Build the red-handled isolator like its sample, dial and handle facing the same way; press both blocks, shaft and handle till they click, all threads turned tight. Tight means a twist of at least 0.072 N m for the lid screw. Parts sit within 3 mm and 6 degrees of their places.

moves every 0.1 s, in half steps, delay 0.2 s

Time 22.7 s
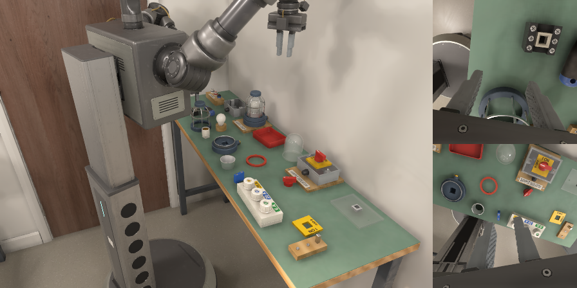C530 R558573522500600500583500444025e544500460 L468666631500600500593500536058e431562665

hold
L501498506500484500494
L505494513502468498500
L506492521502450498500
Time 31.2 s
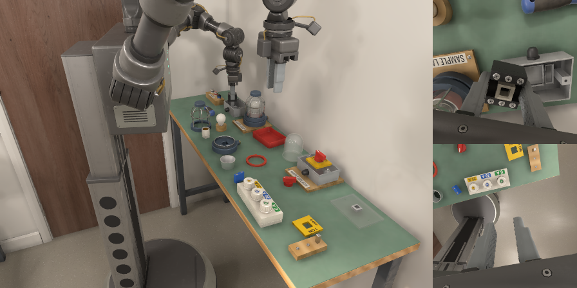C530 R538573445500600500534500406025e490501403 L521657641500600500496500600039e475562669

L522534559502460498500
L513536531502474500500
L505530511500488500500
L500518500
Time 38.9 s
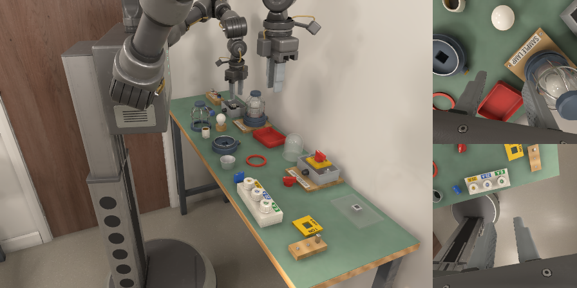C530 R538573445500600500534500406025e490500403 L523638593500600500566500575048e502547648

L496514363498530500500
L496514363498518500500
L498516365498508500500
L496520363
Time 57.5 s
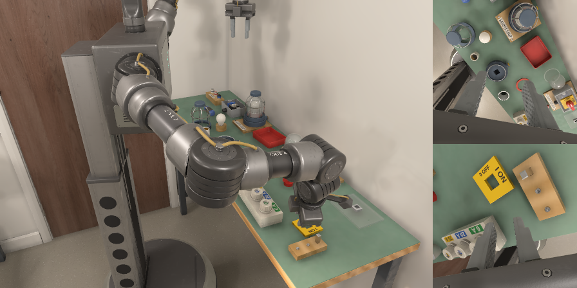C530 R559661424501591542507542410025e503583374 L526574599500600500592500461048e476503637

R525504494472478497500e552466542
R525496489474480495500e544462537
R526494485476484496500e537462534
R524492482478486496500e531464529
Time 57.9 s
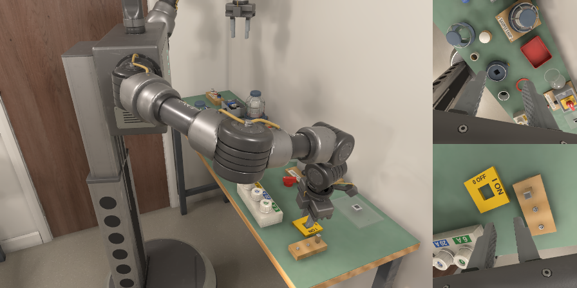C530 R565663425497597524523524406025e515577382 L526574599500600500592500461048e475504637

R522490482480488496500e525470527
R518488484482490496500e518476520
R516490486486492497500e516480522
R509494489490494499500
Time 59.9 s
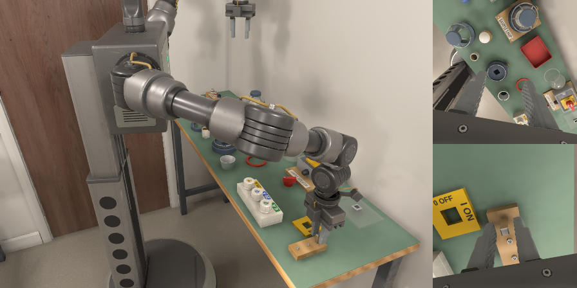C530 R572675419500600500537500407025e525576394 L526574599500600500592500461048e476503637

R500498500500498500476
hold
hold
hold
hold
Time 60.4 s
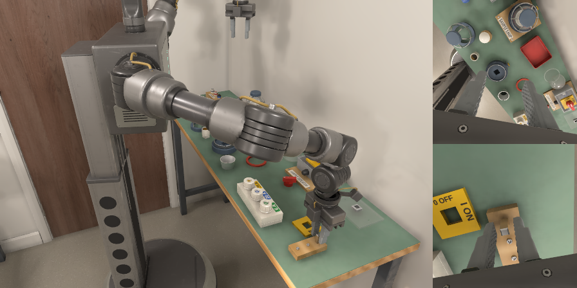C530 R572675419500600500538500408018e525576394 L526574599500600500592500461048e476503637

hold
R498488500
R498464500498500498500
R498444504e493460491
R495434510
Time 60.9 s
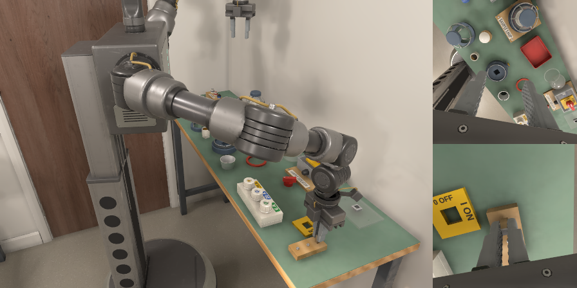C530 R572674419500600500538500408009e525575394 L527574599500600500592500461048e476503637

R487436525500498502500
R477444546500496502500
R467450569500494500500
R457452588500492500500e510456519
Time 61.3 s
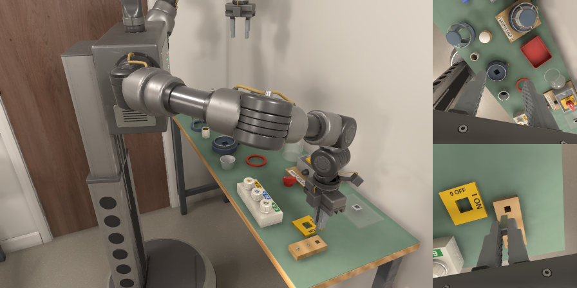C530 R571662421501600499539499408009e524568392 L526574599500600500592500461048e476503637

R447452601500490502500e519452532
R443454609500490502500e526456545
R445458609502492500500e525450551
R445462607502492500500e528452561
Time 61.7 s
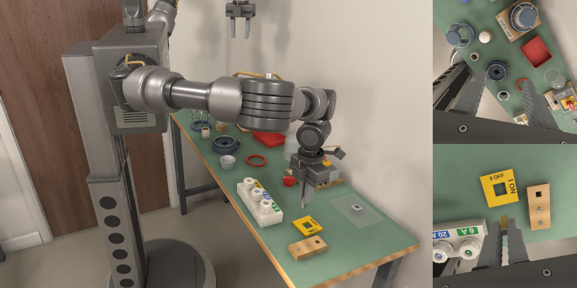C530 R563652438501600499544499410009e526560396 L526574599500600500592500461048e476504637

R450464595500492502500e526462557
R455470584500494502500e525474555
R465476567502496502500
R475482550502496500500
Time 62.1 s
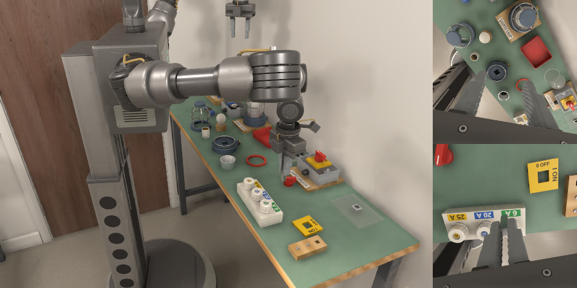C530 R551644459501600499549499413009e531551407 L526574599500600500592500461048e476503637

R485488531
R493494513500498500500
hold
hold
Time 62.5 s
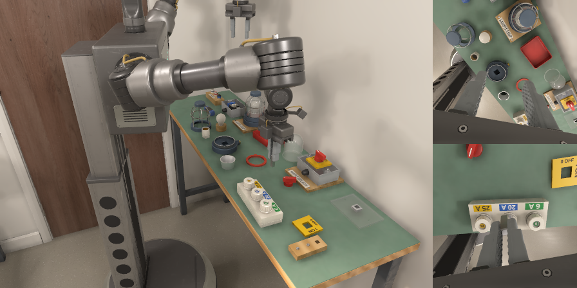C530 R545640470501600500551499414009e534548415 L526574600500600500592500461048e476503637

hold
B500500505
B500500513
B500500522
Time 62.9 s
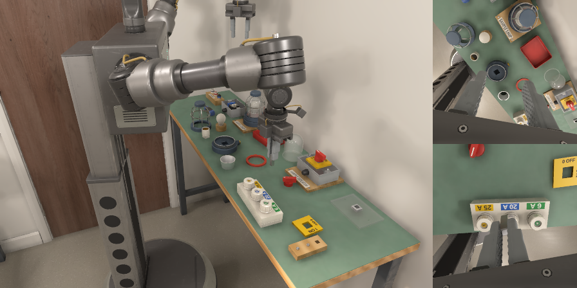C530 R545640471501600500551499414009e534548416 L526574599500600500592500461048e476504637

R500500502 L498500504 B500500531
R500500504 B500500540
B500500549
L498500502 B500500557
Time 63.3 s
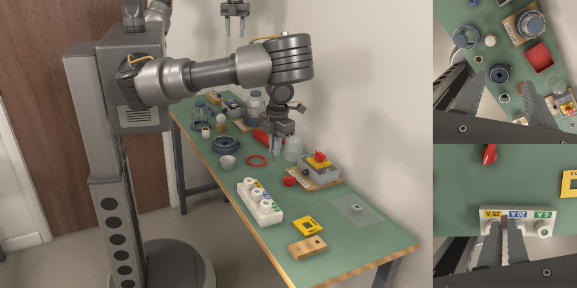C530 R548640479501600500557499418009e540548422 L520574606500600500595500467048e469504639

R500498502 B500500562
B500500568
B500500573
B500500579
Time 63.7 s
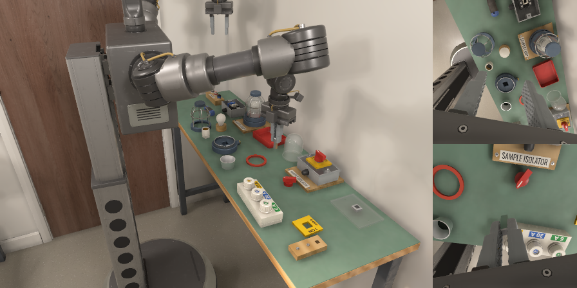C530 R553640500501600500570499429009e553548441 L503574621500600500599500484048e448504645

R498500502 L498500502 B500500581
B500500582
B500500585
B500500584
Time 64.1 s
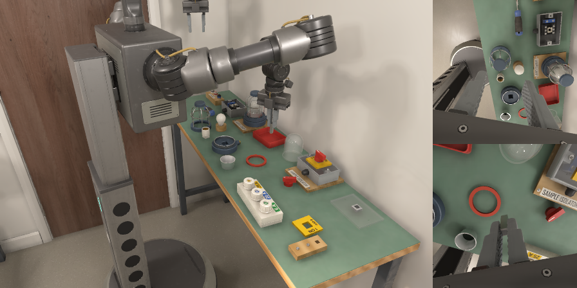C530 R552640530501600500585499447009e566548471 L476575636500600500600500507048e418504646

B500500583
B500500582
B500500577
B500500575
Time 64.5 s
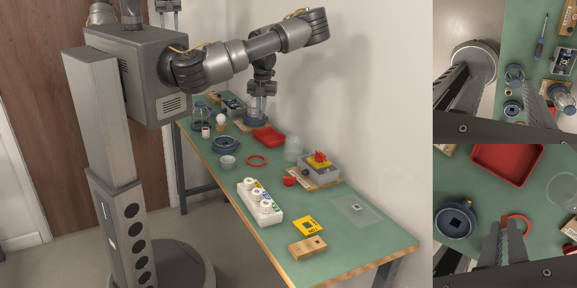C530 R545640560501600500595499470009e573548507 L445574644500600500595500531048e386504639

B500500570
B500500564
B500500557
R502500498 B500500549
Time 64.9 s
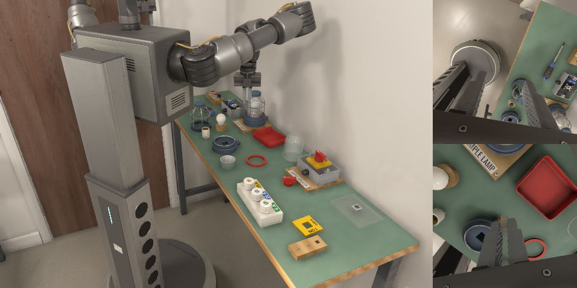C530 R532640584501600500600499491009e571548539 L417575645500600500586500551048e360504627

B500500541
B500500533
L504498498 B500500523
R502500498 B500500514
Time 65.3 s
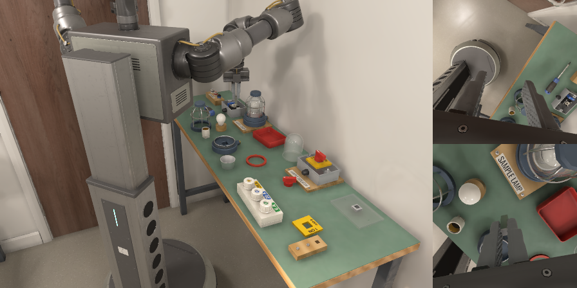C530 R522640598501600500600499505009e566548560 L399575642500600500578500562048e343504616

L504500500 B500500505
hold
R502500498
hold
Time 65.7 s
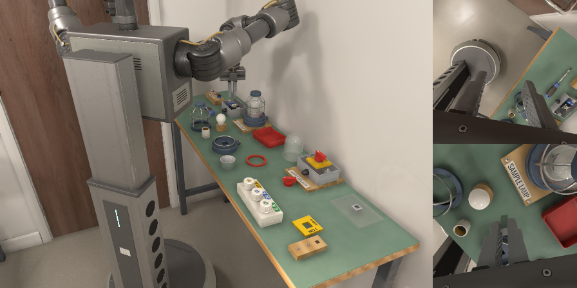C530 R519640601501600500600499508009e563548567 L395574641500600500576500565048e339504612

hold
R498498500
hold
hold
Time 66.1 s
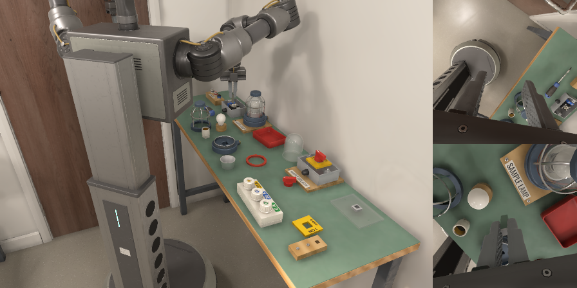C530 R519640601501600501600499508009e564548566 L395574641500600500576500565048e339504612

R502500504
R502506522500496502500
R504514543500494502500
R505520567500490500500
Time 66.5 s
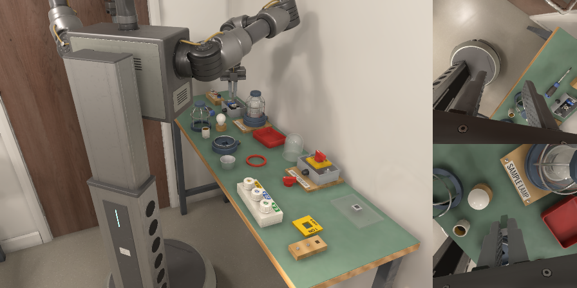C530 R519640601501600501600499508009e564548567 L395574641500600500576500565048e339504612

R507524585500488500500
R508528601500484500500
R508532613500482500500e438518560
R510534618502482498500
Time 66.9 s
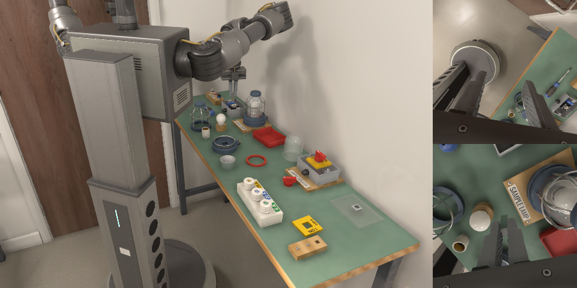C530 R520644616499600499599501516009e559551573 L395574641500600500576500565048e339504612

R510534618502482498500
R509538609502482500500
R508540597502484500500
R508540575502488498500
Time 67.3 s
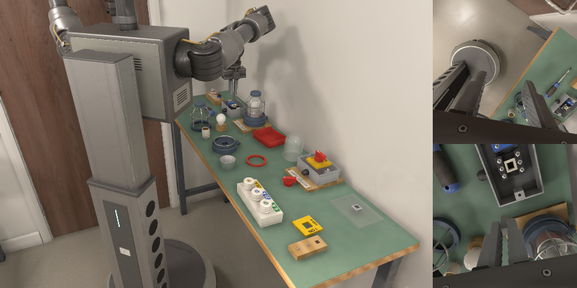C530 R522651640499600499596501528009e544557585 L395574641500600500576500565048e339504612

R506540555502490498500
R503534530
R501526510
R502514500
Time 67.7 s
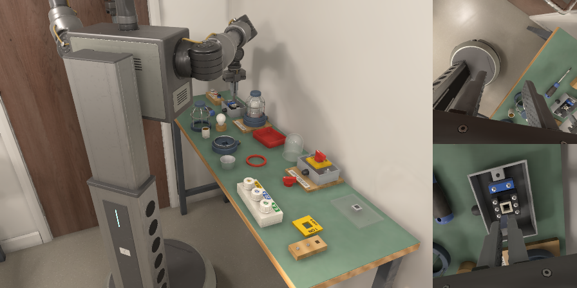C530 R523660654500600499593501536009e528567595 L395575641500600500576500565048e339504612

R502506498
hold
R498500500
hold
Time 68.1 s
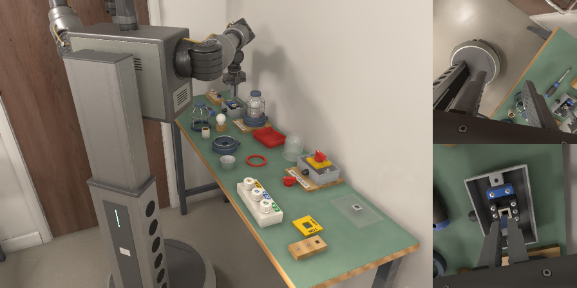C530 R524662654500600500593500537009e526570596 L395574641500600500576500565048e339504612

hold
hold
R500502500
R500506500
R500508502
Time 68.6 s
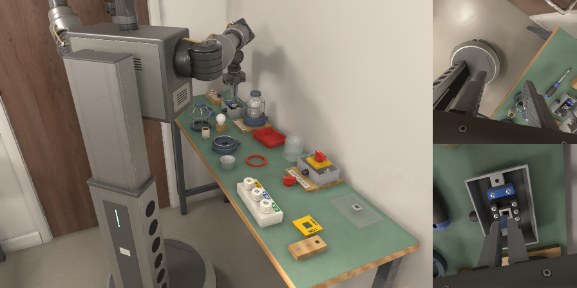C530 R523662654500600500593500537009e526570596 L395574641500600500576500565048e339504612

R500508502
R500510502
R500510500
R500510500
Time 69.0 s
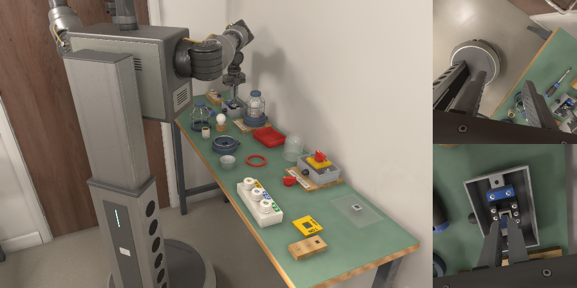C530 R523664655500600500593500536009e525572596 L395574641500600500576500565048e339504612

R500510498
R500510498
R500512500500498500500
R500516500
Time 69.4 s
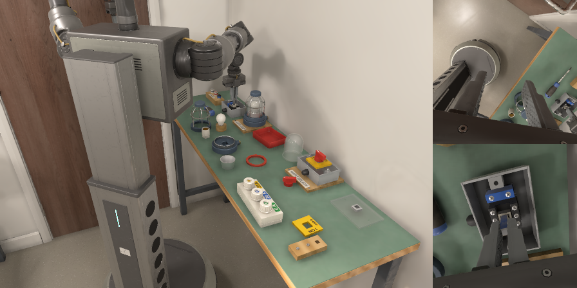C530 R523666655500600500593500536009e524573596 L395574641500600500576500565048e339504612

R500516500
R500510500
R500512500
R500516500
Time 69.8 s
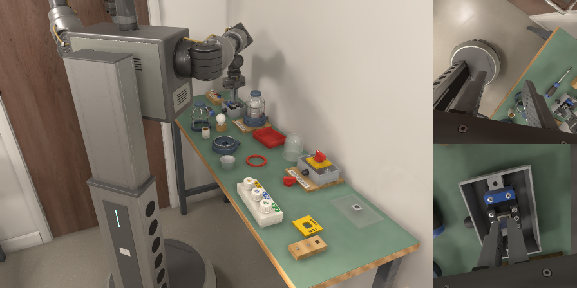C530 R523668655500600500593500537009e524575596 L395574641500600500576500565048e339504612

R500520500
R500526500
R500530500
R500534500
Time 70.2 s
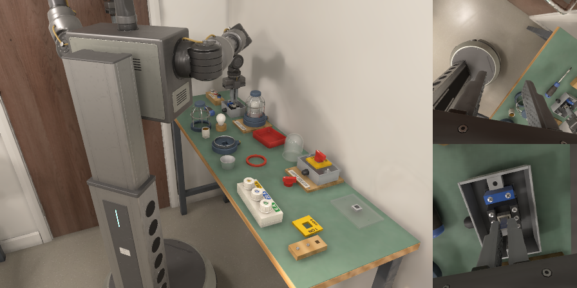C530 R523668655500600500593500537009e523576597 L395574640500600500576500565048e339504612

R502504502
hold
hold
hold
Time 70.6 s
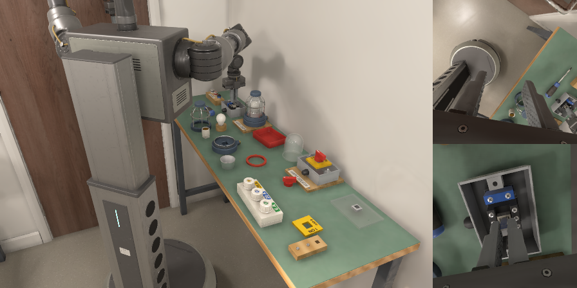C530 R523668655500600500593500537009e523576597 L395574641500600500576500565048e339504612

hold
hold
R500502498
R498502496500500500528
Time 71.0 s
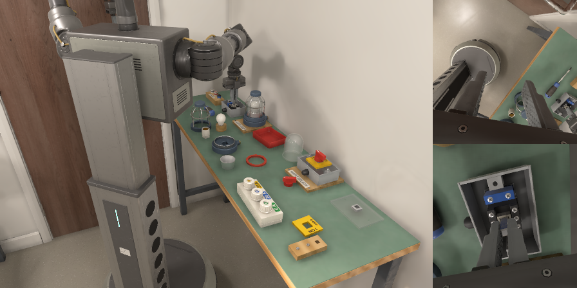C530 R523668655500600500593500537009e523576597 L395574641500600500576500565048e339504612

hold
hold
hold
hold
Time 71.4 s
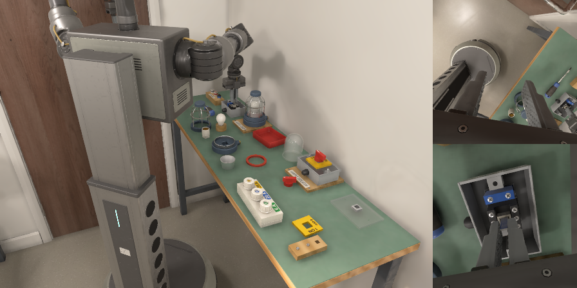C530 R523669655500600500593500537017e524575596 L395574641500600500576500565048e339504612

hold
R500490500
R500468500500502500500
R502442498500508500500
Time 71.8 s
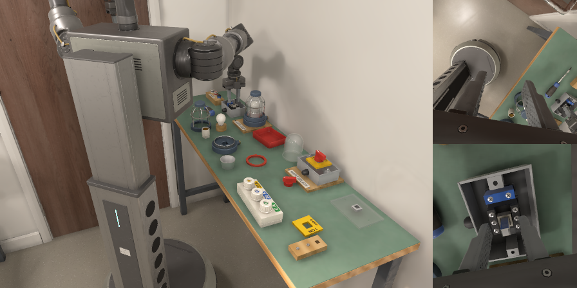C530 R523669655500600500593500537037e524575596 L395574641500600500576500565048e339504612

R503418492500516500500
R504404478498524500500
R506400460498526500500
R512408441500528500500e573420453
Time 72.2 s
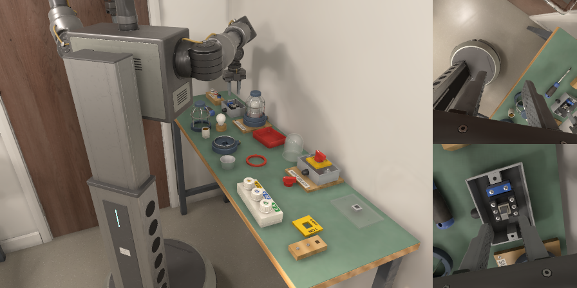C530 R524656654500600500595500530037e527568595 L395574641500600500576500565048e339504612

R517422417500530500500e587418437
R519442397500532502500e590430427
R522462386498532502500e587444420
R522476386498530502500
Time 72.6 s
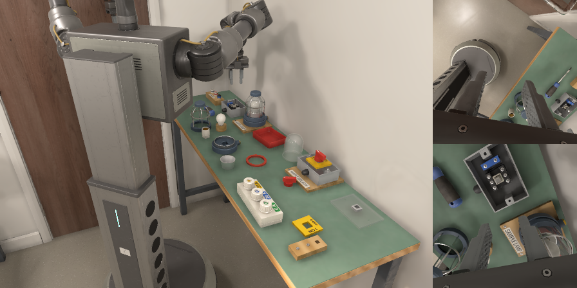C530 R526638641501600501600499510037e541552586 L395574641500600500576500565048e339504612

R519482397498526500500
R515488417498522500500
R511492437498516502500
R506494458498512502500
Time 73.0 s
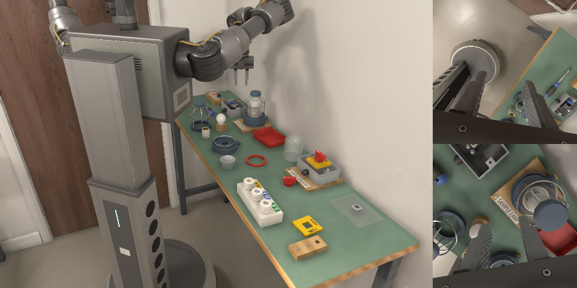C530 R530633619501600501599499490037e558544571 L395574641500600500576500565048e339504612

R502498478
hold
hold
R500500500
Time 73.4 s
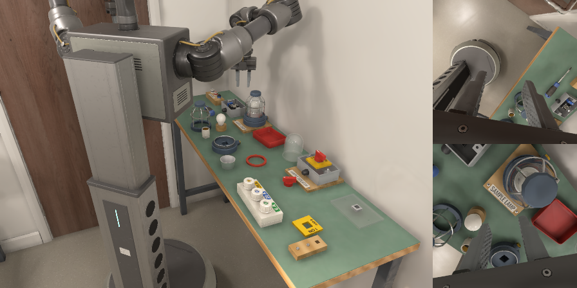C530 R532632612500600500599500483037e564543564 L395574641500600500576500565048e339504612

hold
B500500495
B500500486
B500500474
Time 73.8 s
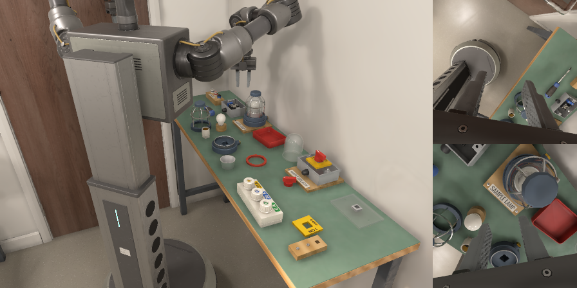C530 R532632612500600500599500483037e564543564 L395574641500600500576500565048e339504612

L504500500 B500500462
R504502496 B500500451
B500500442
B500500435
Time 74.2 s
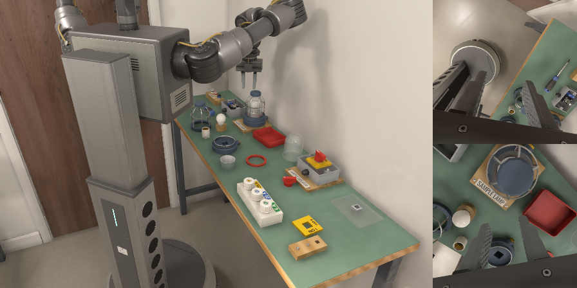C530 R539632603500600500597500475037e567543555 L406575644500600500581500558048e346504618

L502498498 B500500428
R500498498 B500500423
B500500419
B500500419
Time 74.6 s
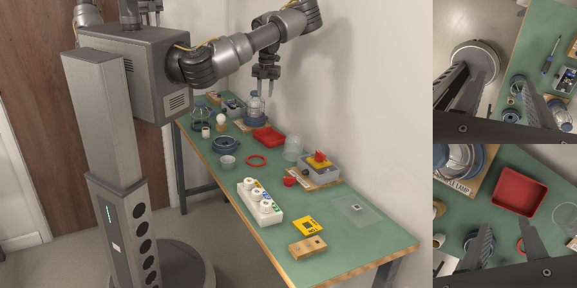C530 R555632579500600500590500456037e572543528 L432574645500600500591500541048e367504631

R500500498 L500500498 B500500419
B500500422
B500500428
B500500434
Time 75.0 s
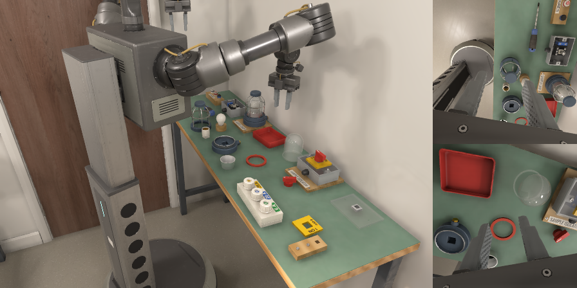C530 R567632546500600500577500436037e571543493 L463575640500600500598500518048e396504642

B500500440
B500500449
R500500502 B500500460
L498500502 B500500471
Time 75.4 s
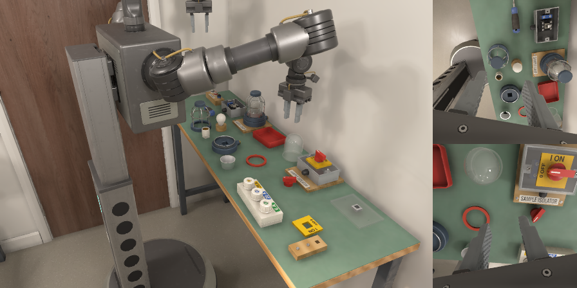C530 R570632519500600500564500423037e564543465 L486575631500600500600500499048e422504646

R498498504 L496500504 B500500482
R498498504
R497498506 L496500504
R500500504
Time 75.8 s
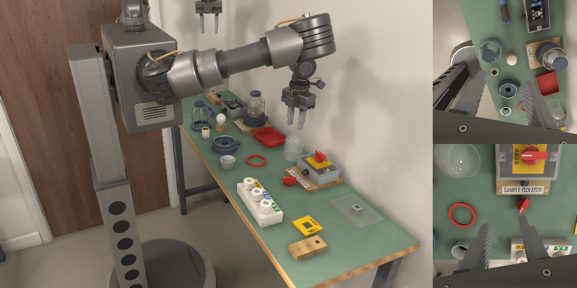C530 R570632509500600500557500418037e559543452 L495574626500600500600500492048e434504646

hold
hold
hold
hold
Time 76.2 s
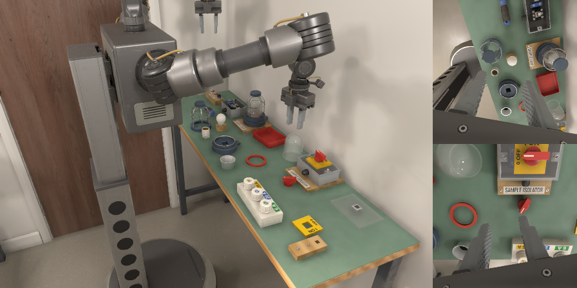C530 R570632510500600500558500418037e559543453 L494575627500600500600500492048e434504646

hold
R514508483500502500500e497496486
R530518463500504500500e497502470
R546528440500508500500e499516456
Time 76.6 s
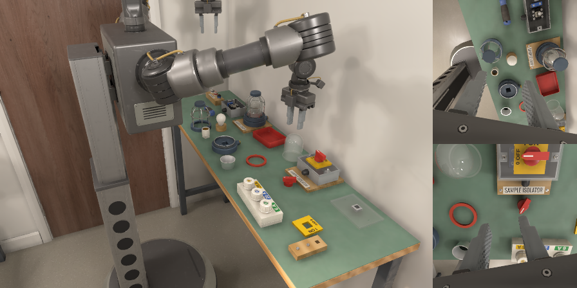C530 R570632509500600500558500418037e559543453 L494574627500600500600500492048e434504646

R558536428500508500500e499526450
R567542414500510500500e498530445
R574546407500510498500e497532447
R576546405500512498500e497534453
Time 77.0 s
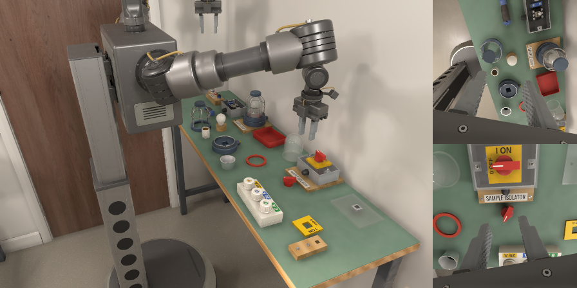C530 R580638497500600500553500415037e559546446 L494574627500600500600500492048e434504646

R576548403500512500500e498534464
R576548405500512500500
R574550407500512498500
R571550413500510498500e505552490
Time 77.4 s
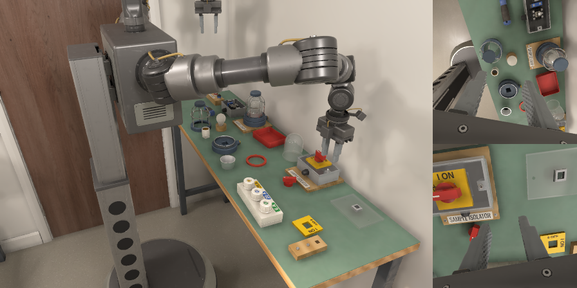C530 R596648478499600500546501411037e558553436 L494574627500600500600500492048e434504646

R564552420498510498500e506556497
R551548437498508498500
R537546454500506500500
R520536478500504500500
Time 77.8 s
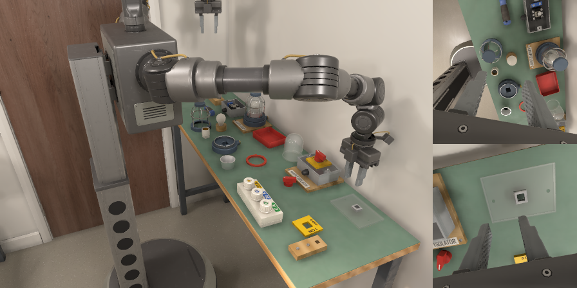C530 R610658460500600500539500408037e559563434 L494574627500600500600500492048e434504646

R507530493
R502516500
R500506502
hold
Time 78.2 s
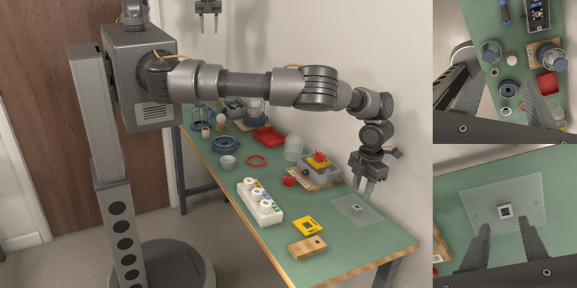C530 R614666455499600500537500407037e560570437 L494574627500600500600500492048e434504646

hold
hold
R500514500
R498530500
R498542500
